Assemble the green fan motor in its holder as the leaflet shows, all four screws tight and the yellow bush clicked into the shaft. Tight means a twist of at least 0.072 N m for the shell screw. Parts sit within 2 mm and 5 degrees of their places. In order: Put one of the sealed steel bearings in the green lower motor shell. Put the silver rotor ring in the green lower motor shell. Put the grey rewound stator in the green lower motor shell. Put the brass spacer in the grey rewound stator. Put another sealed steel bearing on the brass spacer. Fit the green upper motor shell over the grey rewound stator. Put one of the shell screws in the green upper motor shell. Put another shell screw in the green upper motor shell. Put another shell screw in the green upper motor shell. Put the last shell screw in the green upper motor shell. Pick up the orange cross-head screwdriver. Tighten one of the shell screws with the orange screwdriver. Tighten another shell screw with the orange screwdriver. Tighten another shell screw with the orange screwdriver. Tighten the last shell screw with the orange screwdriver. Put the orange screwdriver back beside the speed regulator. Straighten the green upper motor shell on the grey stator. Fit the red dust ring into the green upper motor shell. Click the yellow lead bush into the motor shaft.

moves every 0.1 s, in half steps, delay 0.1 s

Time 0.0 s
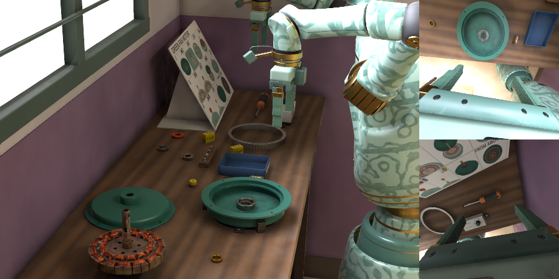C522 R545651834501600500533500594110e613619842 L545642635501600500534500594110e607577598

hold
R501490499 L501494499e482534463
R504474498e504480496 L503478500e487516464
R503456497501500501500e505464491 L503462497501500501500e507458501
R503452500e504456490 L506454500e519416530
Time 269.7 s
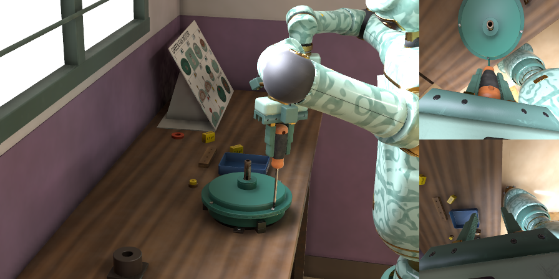C522 R563658713500600500600500497052e618612759 L541655610499600499595501532032e535588539

L504512496498626496500
L504512496498626496500
L502512494498626496500
L502512494498626496500
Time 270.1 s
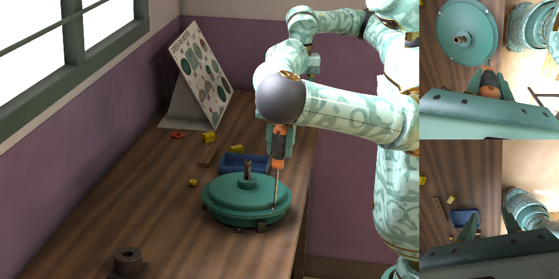C522 R563658713500600500600500497052e618612759 L542655609499600499584501446032e532597538

L500512494498626496500
L498512496498626496500
L498512496498626496500
L497512497500626497500
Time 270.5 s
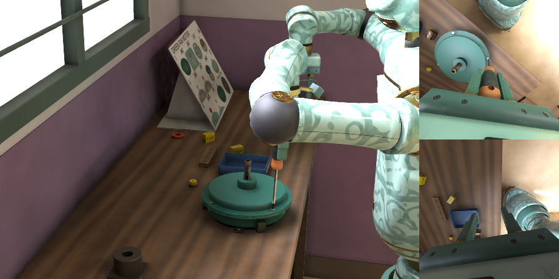C522 R563658713500600500600500497052e618612759 L541655608499600499510499401032e530607538

L497512497500626497500e493566505
L496512499500628497500e495570509
L496512502500626497500e498554506
L495512503500626497500e500532503
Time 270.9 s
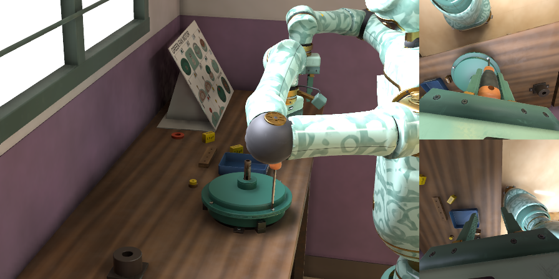C522 R563658713500600500600500497052e618613759 L540655607499600499428498430032e529617539

L496512504500624497500e500520500
L496512504500618497500e500516500
L497512503500576497500e500514500
L499512501501532499500
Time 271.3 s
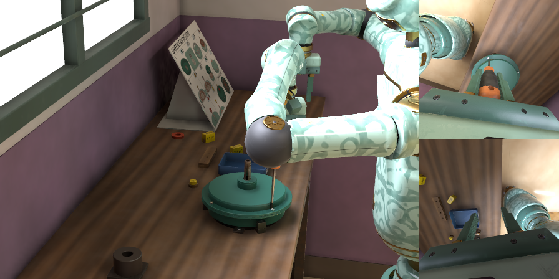C522 R563658713500600500600500497052e618612759 L539655608499600499400499506032e528619540

hold
hold
L501500499503452500500
L502492494503402500500
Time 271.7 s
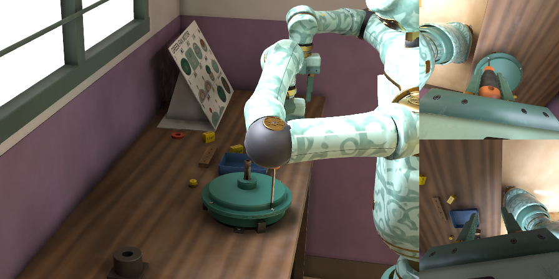C522 R563658713500600500600500497052e618612759 L539655608499600500400499508032e528619540

L504490493503380500500
L507492495501380501500
L508496497501380501500
L507498498503376500500
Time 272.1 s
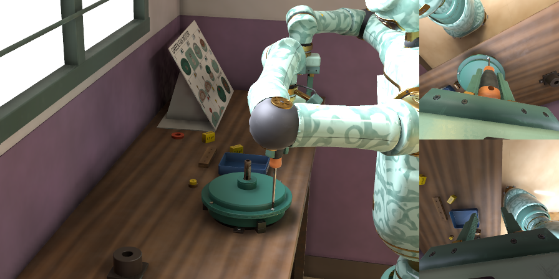C522 R563658713500600500600500497052e618612759 L540654607500600500429500429032e530609537

L506498500503378500500
L507498501501378501500
L507498504501378501500
L506498505501378501500
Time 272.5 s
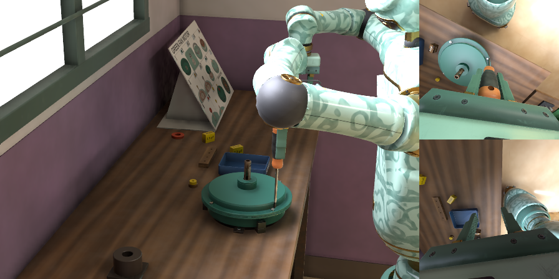C522 R563658713500600500600500497052e618612759 L542654607500600500511500401032e533598536

L504498504501376501500
L502498504501378501500
L500498506503378500500
L499498507503380500500
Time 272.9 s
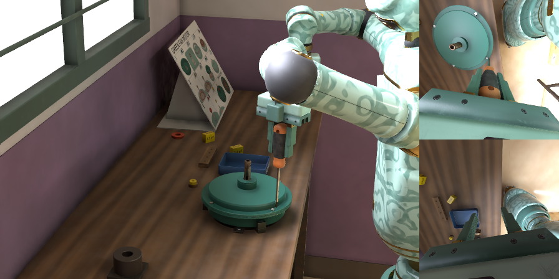C522 R563658713500600500600500497052e618612759 L542654609500600500585500447032e536588538

L498498506501378501500
L496498504501376501500
L497498503503378503500
L496498502503378503500
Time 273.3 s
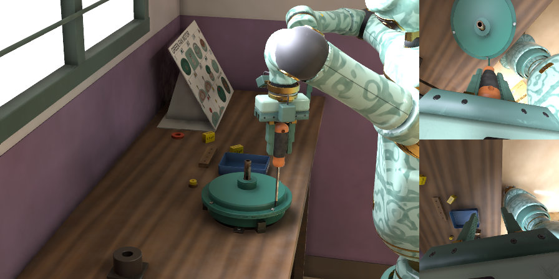C522 R563658713500600500600500497052e618612759 L541654610500600500594500533032e540578541

L494500500501378501500e519468514
L492502500503380500500e507488507
L493506499503392500500e499502501
L497510497501410501500e494506500
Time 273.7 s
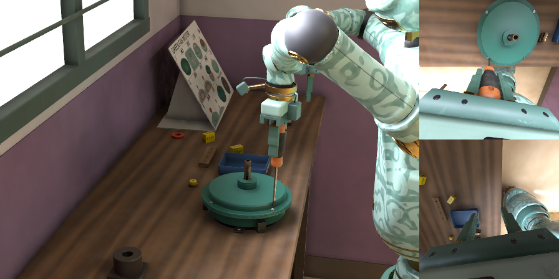C522 R563658713500600500600500497052e618612759 L540654610500600500534500594032e544571544

L500508497501440501500e499502501
L501506499501478501500e499502501
L503506500500534500500
L504506501499584499500
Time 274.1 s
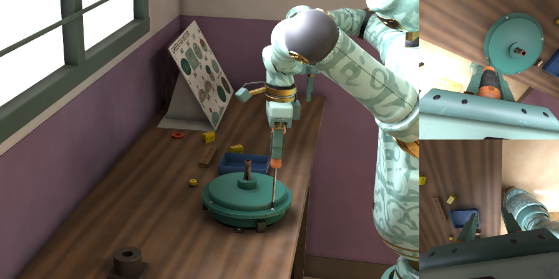C522 R563658713500600500600500497052e618612759 L540655610500600500502500600032e544571544

L507506501499614499500
L508506500497616497500
L506506500500576497500
L503502500499530499500
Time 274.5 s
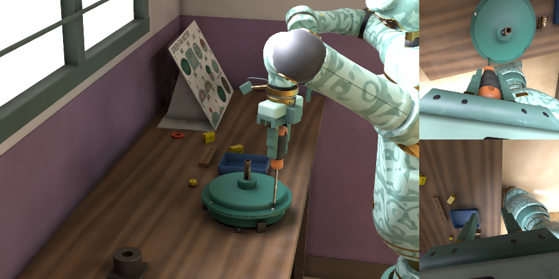C522 R563658713500600500600500497052e618612759 L541656610499600500570500572032e539579541

hold
hold
hold
hold
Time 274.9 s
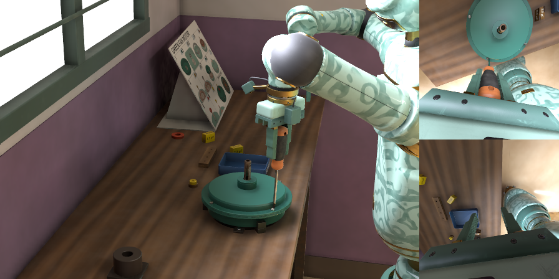C522 R563658713500600500600500497052e618612759 L541656611499600500573500568032e538581541

hold
L503500497
hold
hold
hold
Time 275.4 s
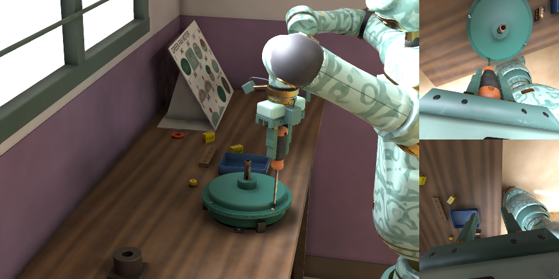C522 R563658713500600500600500497052e618612759 L541656610499600501573500568032e539581540

L504500498497528497500
L505500497497558497500
L507500495497588497500
L507500495497602497500
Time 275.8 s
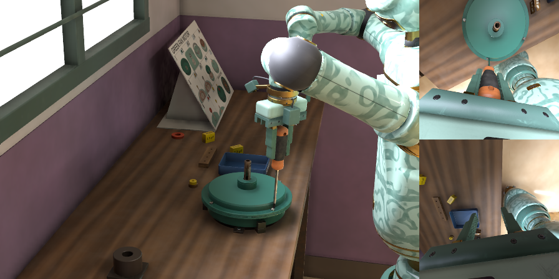C522 R563658713500600500600500497052e618612759 L541656610499600501585500552032e538583540

L505500497499570499500
L501500499500528500500
hold
hold
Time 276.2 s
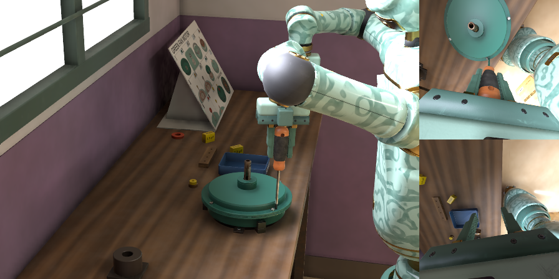C522 R563658713500600500600500497052e618612759 L542656609500600501600500505032e535589538

L501500499497526500500
L503500497497558500500
L504500496499590499500
L502500494499602499500
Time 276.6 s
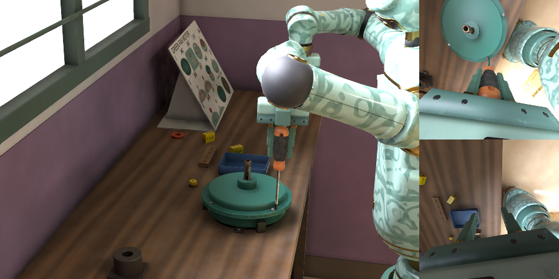C522 R563658713500600500600500497052e618612759 L542656609500600500599500485032e535591538

L501500496500570500500
L501500499500528500500
hold
hold
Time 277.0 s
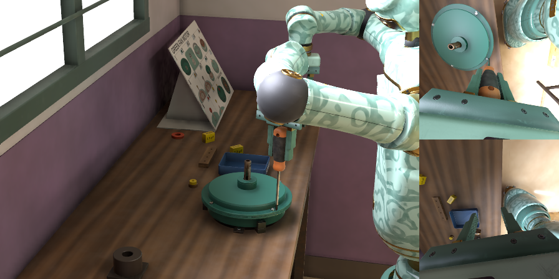C522 R563658713500600500600500497052e618612759 L542656608500600500580500440032e533596537

L501500499500526500500
L500500497499558499500
L500500494499590499500
L497500495499600499500
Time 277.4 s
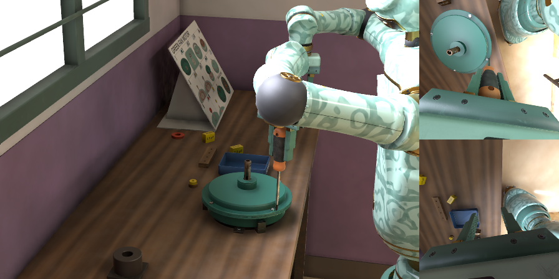C522 R563658713500600500600500497052e618612759 L542656608500600500566500425032e532599537

L498500496499568501500
L499500499499526501500
hold
L501500499500500500500
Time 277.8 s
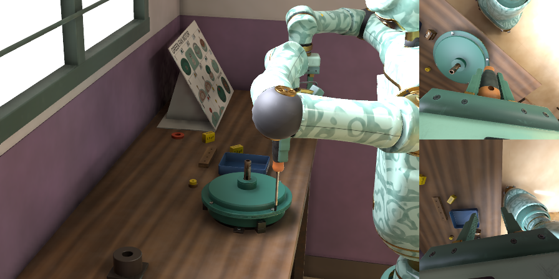C522 R563658713500600500600500497052e618612759 L542656607500600500523500403032e531604536

L501500499500504500500
L501500499500528500500
L499500499499556499500e493530502
L496500499499588499500
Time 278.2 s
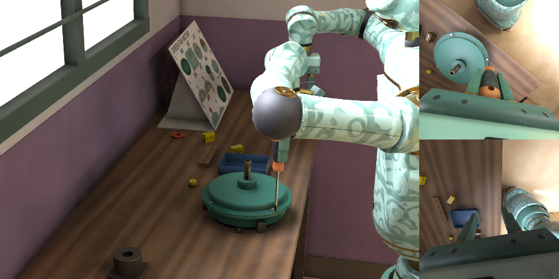C522 R563658713500600500600500497052e618612759 L542656607500600500515500401032e531605536

L496500499499602499500
L497500497500570500500
L500500500500526500500
L500500500
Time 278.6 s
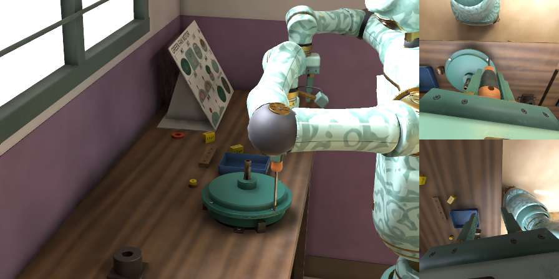C522 R563658713500600500600500497052e618613759 L541656607500600500456500410032e530612537

hold
L500500500501504501500
L500500500501528501500
L497500500500556500500
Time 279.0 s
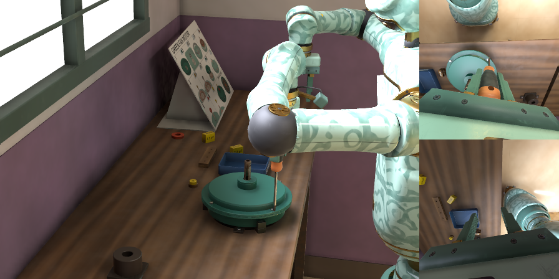C522 R563658713500600500600500497052e618613759 L541656607500600499453500411032e530612537

L495500503500586500500
L496500504500602500500
L497500503501570501500
L499500501503528500500
